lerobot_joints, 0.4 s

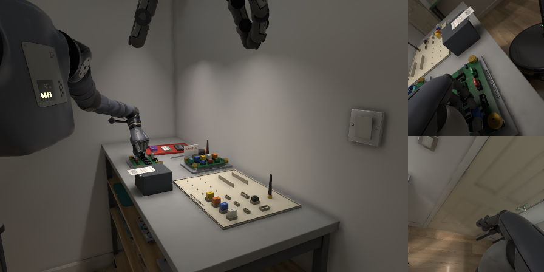R joints 118 73 -77 131 91 -95 58, 400 -270 454, 0 0 -100, 100 0 0, 96, tips 15 -12 123, 21 106 124, 4 106 125, -13 107 122, -28 104 102. L joints -28 62 36 37 99 -98 -131, 156 700 38, 0 0 -100, -45 89 0, 6, tips 18 -31 107, 18 -61 108, 7 -44 63, -10 -42 56, -22 -41 51. Torso joints 820. Base. Camera 390 -574 414, 6 97 -21, 100 -6 0
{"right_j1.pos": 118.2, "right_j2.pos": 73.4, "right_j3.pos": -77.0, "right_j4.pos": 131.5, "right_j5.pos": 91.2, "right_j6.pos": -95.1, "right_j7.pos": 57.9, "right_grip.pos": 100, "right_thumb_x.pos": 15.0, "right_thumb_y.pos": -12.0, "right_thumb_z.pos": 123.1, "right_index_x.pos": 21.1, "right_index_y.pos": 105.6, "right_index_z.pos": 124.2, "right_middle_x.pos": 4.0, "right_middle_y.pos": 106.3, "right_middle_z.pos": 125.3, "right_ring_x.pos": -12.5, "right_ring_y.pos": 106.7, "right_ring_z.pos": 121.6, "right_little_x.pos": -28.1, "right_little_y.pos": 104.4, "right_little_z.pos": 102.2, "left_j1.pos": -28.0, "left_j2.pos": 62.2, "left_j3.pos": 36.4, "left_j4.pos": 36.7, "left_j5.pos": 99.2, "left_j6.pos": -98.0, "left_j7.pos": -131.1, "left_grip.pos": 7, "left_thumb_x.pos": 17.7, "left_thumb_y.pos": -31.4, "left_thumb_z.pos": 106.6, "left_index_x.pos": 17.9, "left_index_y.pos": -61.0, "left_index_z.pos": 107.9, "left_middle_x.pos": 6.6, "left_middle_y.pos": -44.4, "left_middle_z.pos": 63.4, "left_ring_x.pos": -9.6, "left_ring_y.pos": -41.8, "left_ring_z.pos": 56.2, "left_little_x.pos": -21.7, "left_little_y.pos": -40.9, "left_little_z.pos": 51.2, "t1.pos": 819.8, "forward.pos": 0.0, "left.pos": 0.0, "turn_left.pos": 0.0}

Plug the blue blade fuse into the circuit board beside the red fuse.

{"right_j1.pos": 118.2, "right_j2.pos": 73.4, "right_j3.pos": -77.0, "right_j4.pos": 131.5, "right_j5.pos": 91.2, "right_j6.pos": -95.1, "right_j7.pos": 57.9, "right_grip.pos": 100, "right_thumb_x.pos": 14.9, "right_thumb_y.pos": -12.0, "right_thumb_z.pos": 123.1, "right_index_x.pos": 21.1, "right_index_y.pos": 105.6, "right_index_z.pos": 124.3, "right_middle_x.pos": 3.9, "right_middle_y.pos": 106.3, "right_middle_z.pos": 125.3, "right_ring_x.pos": -12.6, "right_ring_y.pos": 106.7, "right_ring_z.pos": 121.6, "right_little_x.pos": -28.2, "right_little_y.pos": 104.3, "right_little_z.pos": 102.2, "left_j1.pos": -31.7, "left_j2.pos": 62.1, "left_j3.pos": 39.9, "left_j4.pos": 40.1, "left_j5.pos": 99.9, "left_j6.pos": -98.6, "left_j7.pos": -129.0, "left_grip.pos": 0, "left_thumb_x.pos": 17.3, "left_thumb_y.pos": -36.3, "left_thumb_z.pos": 103.6, "left_index_x.pos": 19.2, "left_index_y.pos": -53.9, "left_index_z.pos": 104.5, "left_middle_x.pos": 6.6, "left_middle_y.pos": -44.5, "left_middle_z.pos": 63.2, "left_ring_x.pos": -10.1, "left_ring_y.pos": -42.4, "left_ring_z.pos": 55.6, "left_little_x.pos": -21.7, "left_little_y.pos": -41.8, "left_little_z.pos": 50.3, "t1.pos": 819.7, "forward.pos": 0.0, "left.pos": 0.0, "turn_left.pos": 0.0}
